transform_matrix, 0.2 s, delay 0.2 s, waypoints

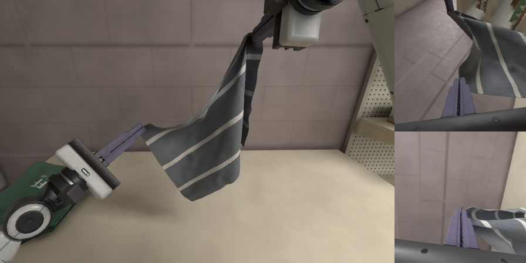R 633 -137 1404, 97 9 -23, -23 4 -97, 2. L 613 149 1185, 76 -56 33, -9 -59 -80, 2. Base. Head 0 22. Camera 163 0 1363, 93 0 -38, 0 -100 0
right matrix: 0.075 -0.234 0.969 0.633 -0.995 0.043 0.087 -0.137 -0.062 -0.971 -0.230 1.404; gripper: 0.002
left matrix: -0.646 -0.093 0.757 0.613 -0.574 -0.594 -0.563 0.149 0.502 -0.799 0.330 1.185; gripper: 0.002
base: 0.000 0.000 0.000
head: -0.001 0.385

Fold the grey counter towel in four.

right matrix: 0.170 -0.269 0.948 0.623 -0.982 0.035 0.186 -0.149 -0.083 -0.963 -0.258 1.380; gripper: 0.000
left matrix: -0.604 -0.149 0.783 0.605 -0.663 -0.451 -0.597 0.173 0.442 -0.880 0.174 1.206; gripper: 0.000
head: -0.014 0.391
